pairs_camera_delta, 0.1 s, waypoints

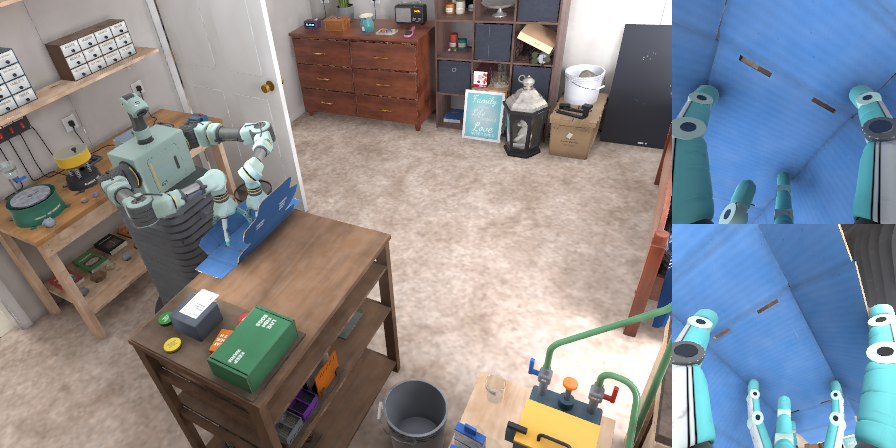R -414 23 2000, 15 79 59, 1 -60 80, 142, tips 0 -83 146, 83 49 140, -71 41 147. L -300 -7 2079, 14 79 60, 87 -38 31, 142, tips 0 82 146, 71 -41 147, -71 -41 146. Base. Camera 2053, -13 -79 -60

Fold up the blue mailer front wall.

R: position x=+2 y=+4 z=-3 rotation rx=+0.1 ry=+0.0 rz=+0.1 grip=-3 thumb thumb_x=+0 thumb_y=+0 thumb_z=+0 index index_x=-17 index_y=-12 index_z=+8 middle middle_x=+0 middle_y=+0 middle_z=+0 | L: position x=+0 y=+5 z=+5 rotation rx=+0.0 ry=+0.4 rz=+0.4 thumb thumb_x=+0 thumb_y=-3 thumb_z=+1 index index_x=+4 index_y=+0 index_z=-1 middle middle_x=+3 middle_y=+1 middle_z=+1 | base forward=+0 left=+0 turn_left=+0.0
